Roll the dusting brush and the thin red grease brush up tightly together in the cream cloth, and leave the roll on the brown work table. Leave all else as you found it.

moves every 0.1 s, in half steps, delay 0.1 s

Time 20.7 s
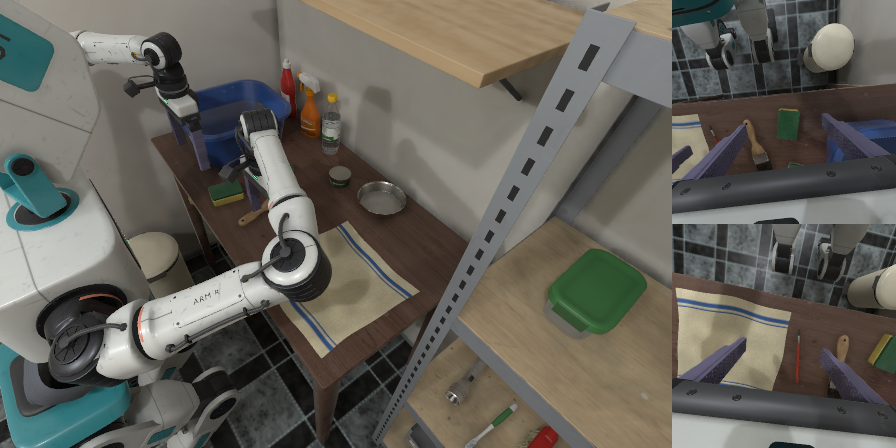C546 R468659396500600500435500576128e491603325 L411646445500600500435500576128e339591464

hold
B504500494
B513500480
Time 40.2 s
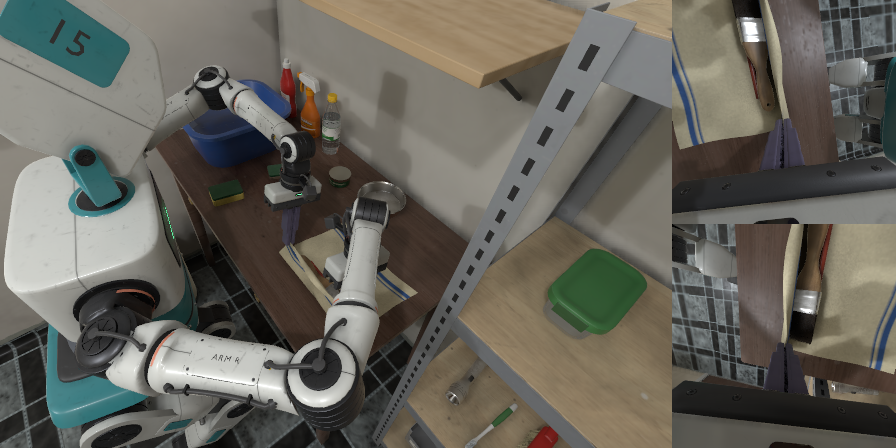C546 R514679349488597478581522554002e503612288 L478678400487597481419479445002e430607462

R539526526480502507500 L540526530483500510500
R531528519484502505500e501506573 L532528524486502508500
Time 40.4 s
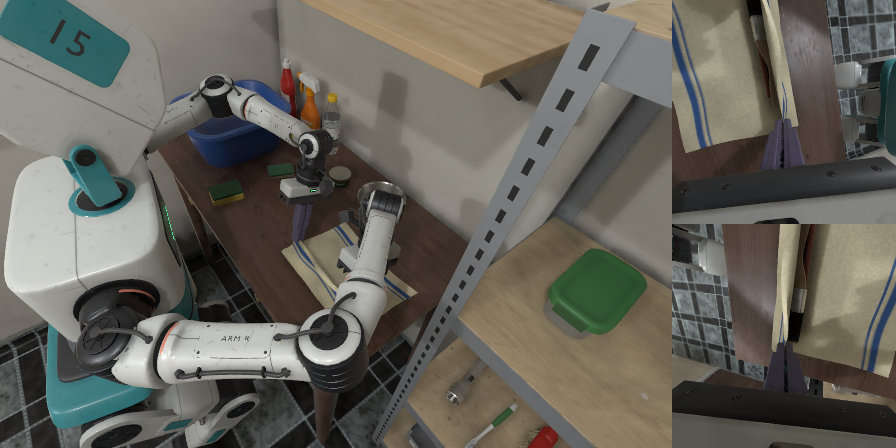C546 R519681353484594470581530551002e505613300 L484681404482595474420470447002e431612462

R524524512488500504500e497498557 L522524516492502506500
R516518508492500503500e496498538 L514518509495500504500
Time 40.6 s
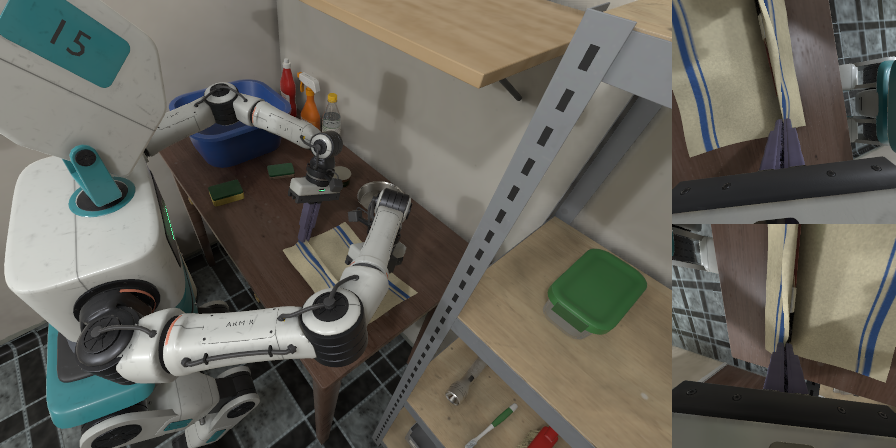C546 R522684355482592465580535549002e505614308 L487684406479593469421465449002e433616461

R507510502e500502520 L506510505497500502500
R503504500499500498500
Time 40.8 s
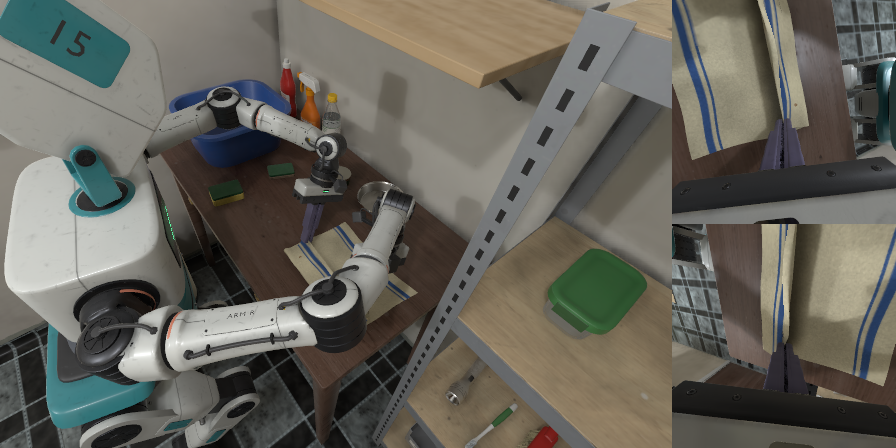C546 R524686355480591463580537548002e505614313 L488686407478592467421463450002e434619460

hold
hold
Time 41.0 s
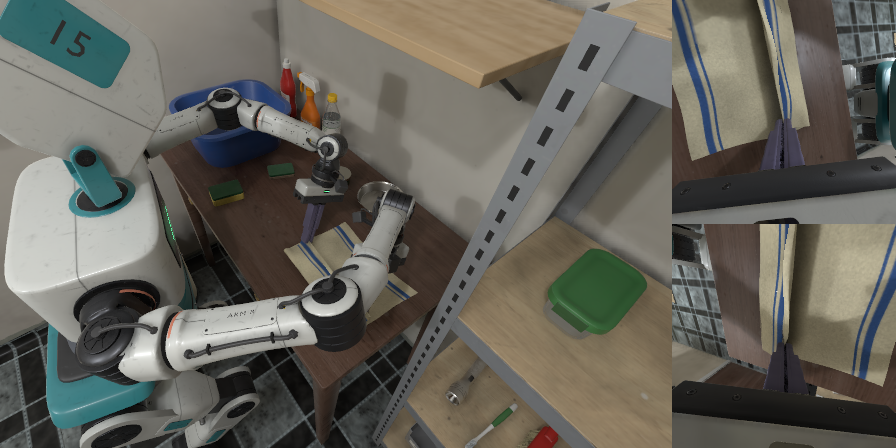C546 R524686355481591463580537548002e505614314 L488686407477592467421463451002e435619459

R502500499
hold
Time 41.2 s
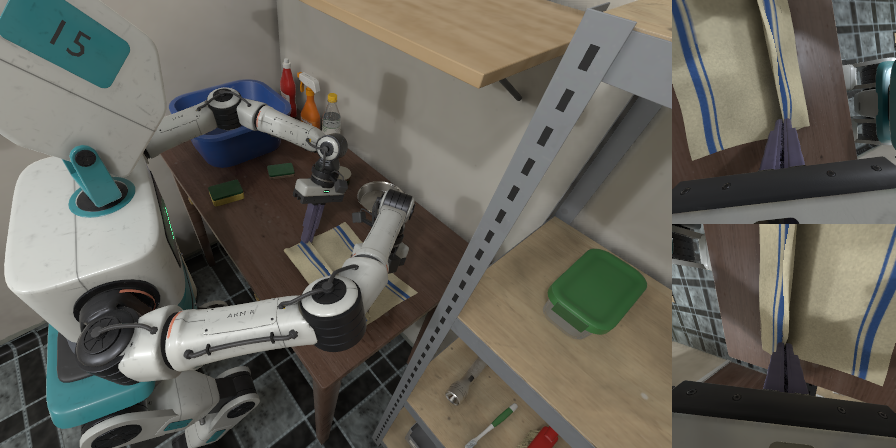C546 R524686355481591463580537548002e505614313 L488686407478592467421463450002e435619459

hold
R503500500500500500518 L502500503500500500518
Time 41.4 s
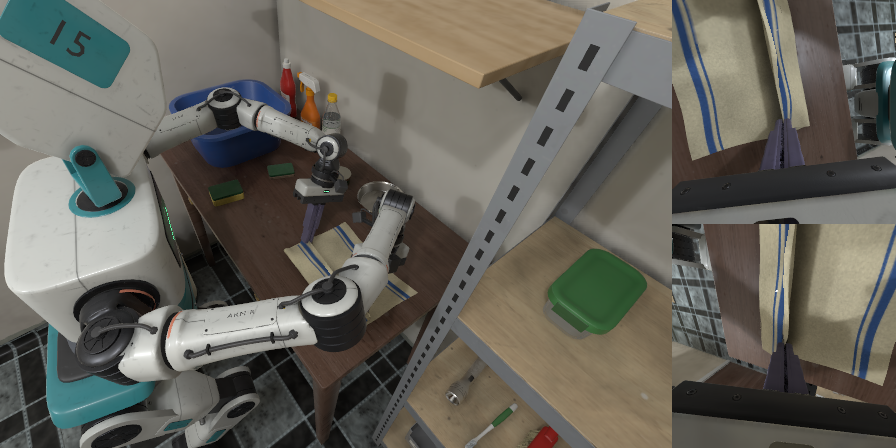C546 R524686355481591463580537548002e505614313 L488686407478592467421463450002e435619460

R504498502500500500524 L505498504500500500524
R505498504 L505498504
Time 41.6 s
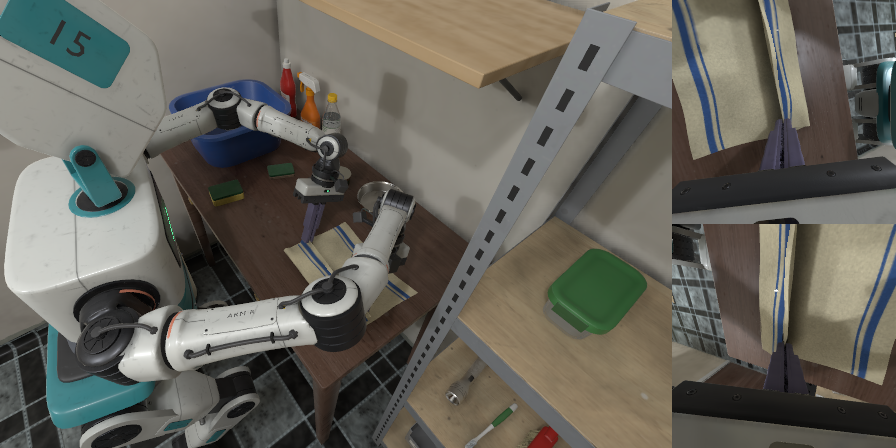C546 R524686356481591463580536548002e505614314 L488686407478592467421463450002e435619459

R508496504 L506496505
R515490511 L515488511
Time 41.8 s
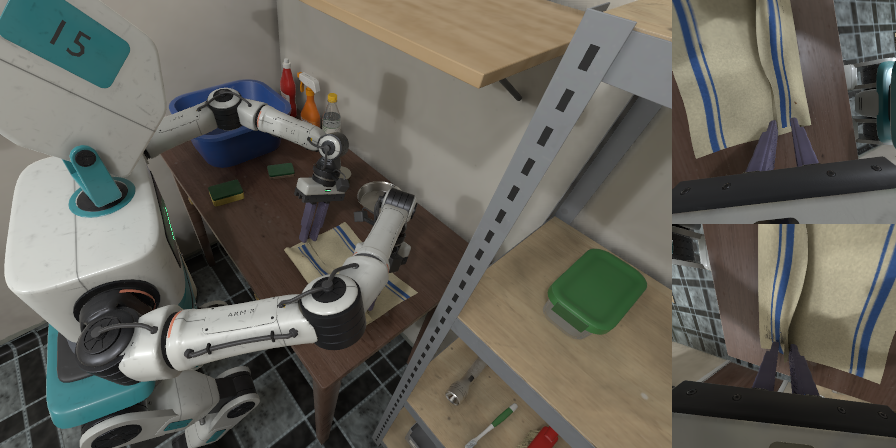C546 R525686356481591463580537548026e505614314 L489686408478592467422463450026e435619459

R525480521502500499500 L527480520502500499500
R544474537509498491500 L544474533510498493500
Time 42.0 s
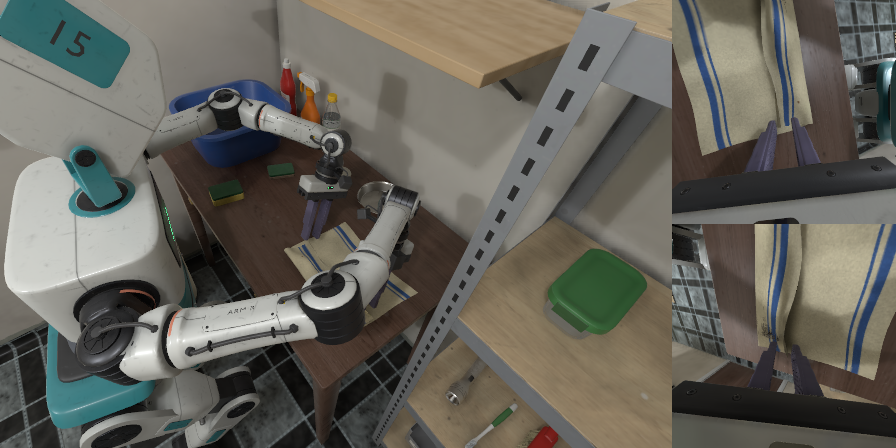C546 R527684357481591463580537548026e504614316 L491684409478592467421463450026e436619458

R559472551518496484504 L559472544518498484503
R564482560521494482500 L568482549523498481500
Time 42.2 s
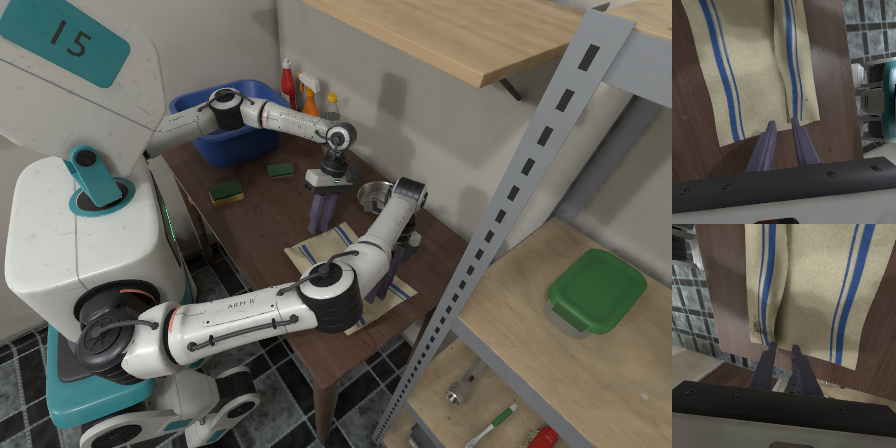C546 R533681362485593467581531550030e504613320 L497681414481594471421468448029e437617456

R567496565523494481500 L572496554523496481500
R568510566523496481500 L573510556523496481500
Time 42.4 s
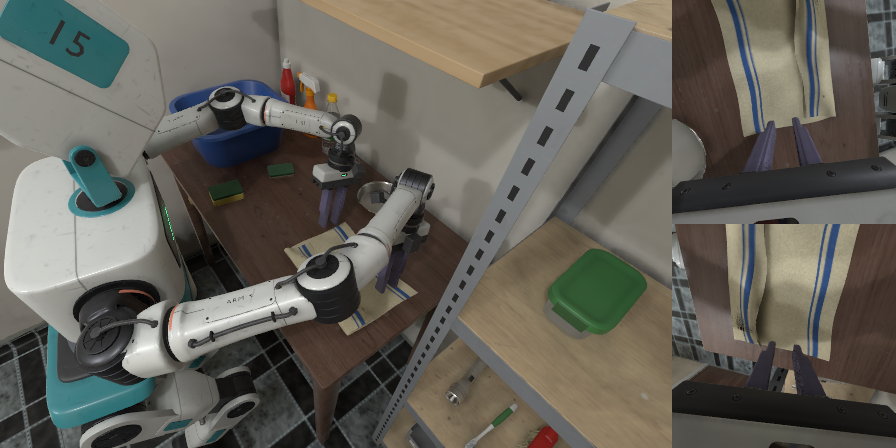C546 R540679369492596475581521554030e503613323 L505679419489597479419479445029e439615452

R565520562523496481500 L569520551523498481503
R547528547518496484500 L552528537518498484500
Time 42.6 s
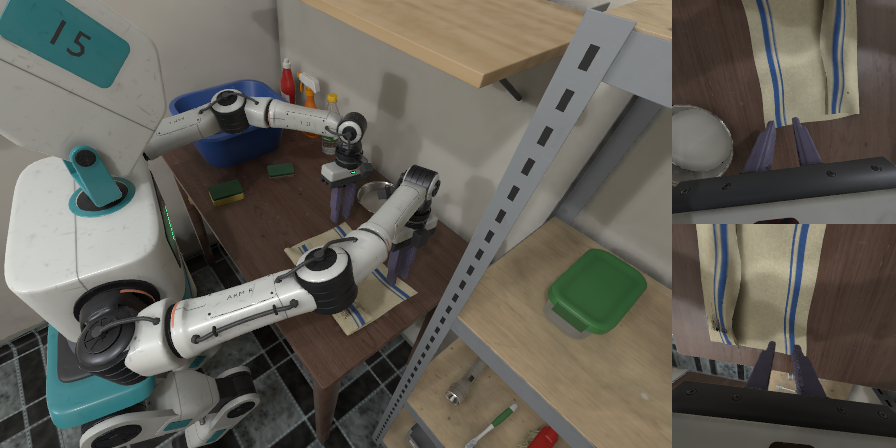C546 R547681376499599483582511556030e502614327 L513681425496599487419489443032e441615448

R528528529515496489503 L531530522513498488500
R513518515 L514520509
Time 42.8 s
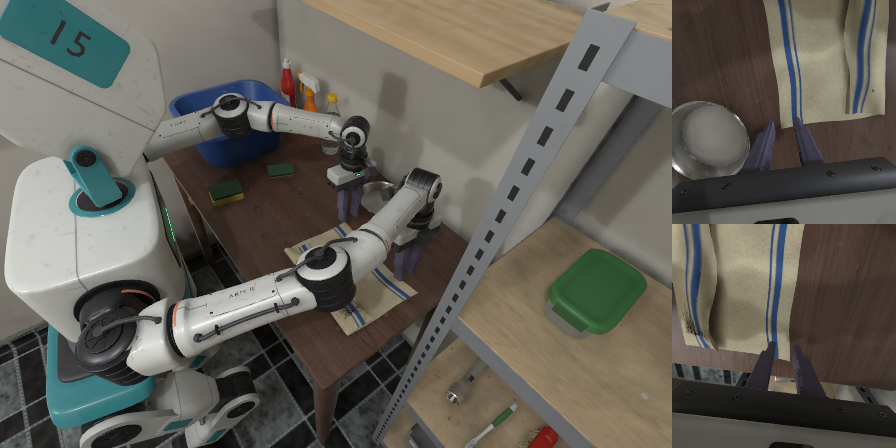C546 R552684380504599489581503558030e502616330 L517684429501600493419497442032e443616446

R505506504503500498500 L504506502502500496500
L500500500
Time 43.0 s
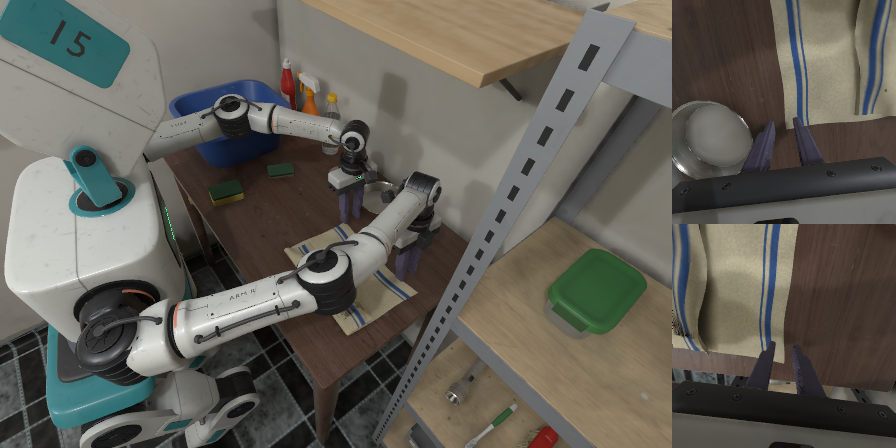C546 R553685381505599491581501558030e502617329 L519685429503600495419500442032e443616446

hold
hold
